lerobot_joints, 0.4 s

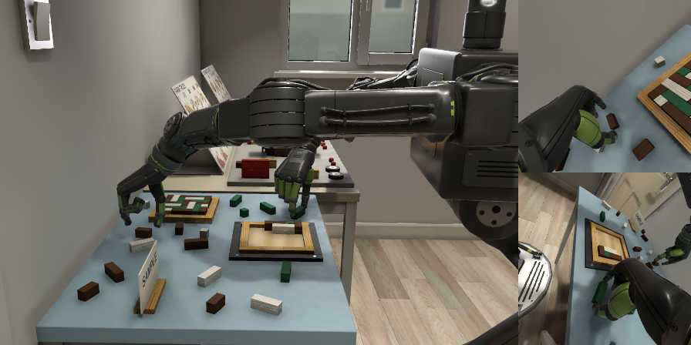R joints 58 68 -76 131 74 -48 -6, 338 -156 22, 0 0 -100, 39 92 0, 31, tips 15 15 124, 15 77 126, 6 43 74, -10 40 66, -21 39 59. L joints 89 5 -107 55 -114 53 -118, 662 5 37, 0 0 -100, -100 4 0, 32, tips 15 -14 124, 15 -79 126, 6 -44 75, -10 -40 66, -22 -39 59. Torso joints 321. Base. Camera 318 912 419, 10 -95 -28, -99 -11 1
{"right_j1.pos": 57.5, "right_j2.pos": 68.1, "right_j3.pos": -76.4, "right_j4.pos": 131.0, "right_j5.pos": 73.9, "right_j6.pos": -48.4, "right_j7.pos": -6.1, "right_grip.pos": 32, "right_thumb_x.pos": 14.5, "right_thumb_y.pos": 14.7, "right_thumb_z.pos": 124.4, "right_index_x.pos": 15.0, "right_index_y.pos": 77.1, "right_index_z.pos": 125.5, "right_middle_x.pos": 6.1, "right_middle_y.pos": 43.3, "right_middle_z.pos": 74.1, "right_ring_x.pos": -9.8, "right_ring_y.pos": 40.5, "right_ring_z.pos": 65.9, "right_little_x.pos": -21.1, "right_little_y.pos": 38.7, "right_little_z.pos": 59.4, "left_j1.pos": 88.6, "left_j2.pos": 5.1, "left_j3.pos": -106.8, "left_j4.pos": 55.3, "left_j5.pos": -114.4, "left_j6.pos": 53.1, "left_j7.pos": -118.0, "left_grip.pos": 33, "left_thumb_x.pos": 15.1, "left_thumb_y.pos": -14.2, "left_thumb_z.pos": 124.3, "left_index_x.pos": 15.4, "left_index_y.pos": -78.9, "left_index_z.pos": 125.5, "left_middle_x.pos": 6.1, "left_middle_y.pos": -43.5, "left_middle_z.pos": 74.5, "left_ring_x.pos": -9.8, "left_ring_y.pos": -40.4, "left_ring_z.pos": 66.3, "left_little_x.pos": -21.6, "left_little_y.pos": -39.3, "left_little_z.pos": 59.5, "t1.pos": 320.6, "forward.pos": 0.0, "left.pos": 0.0, "turn_left.pos": 0.0}

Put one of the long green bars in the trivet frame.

{"right_j1.pos": 57.7, "right_j2.pos": 68.0, "right_j3.pos": -76.2, "right_j4.pos": 131.2, "right_j5.pos": 74.1, "right_j6.pos": -48.6, "right_j7.pos": -6.0, "right_grip.pos": 14, "right_thumb_x.pos": 15.5, "right_thumb_y.pos": 27.5, "right_thumb_z.pos": 122.5, "right_index_x.pos": 16.0, "right_index_y.pos": 63.4, "right_index_z.pos": 123.6, "right_middle_x.pos": 6.1, "right_middle_y.pos": 43.3, "right_middle_z.pos": 71.1, "right_ring_x.pos": -9.8, "right_ring_y.pos": 40.4, "right_ring_z.pos": 62.9, "right_little_x.pos": -20.1, "right_little_y.pos": 38.9, "right_little_z.pos": 56.2, "left_j1.pos": 88.6, "left_j2.pos": 5.1, "left_j3.pos": -106.8, "left_j4.pos": 55.3, "left_j5.pos": -114.4, "left_j6.pos": 53.1, "left_j7.pos": -118.0, "left_grip.pos": 33, "left_thumb_x.pos": 15.1, "left_thumb_y.pos": -14.0, "left_thumb_z.pos": 124.3, "left_index_x.pos": 15.4, "left_index_y.pos": -79.0, "left_index_z.pos": 125.5, "left_middle_x.pos": 6.1, "left_middle_y.pos": -43.2, "left_middle_z.pos": 74.5, "left_ring_x.pos": -9.9, "left_ring_y.pos": -40.4, "left_ring_z.pos": 66.4, "left_little_x.pos": -21.5, "left_little_y.pos": -39.4, "left_little_z.pos": 59.4, "t1.pos": 320.5, "forward.pos": 0.0, "left.pos": 0.2, "turn_left.pos": 0.0}
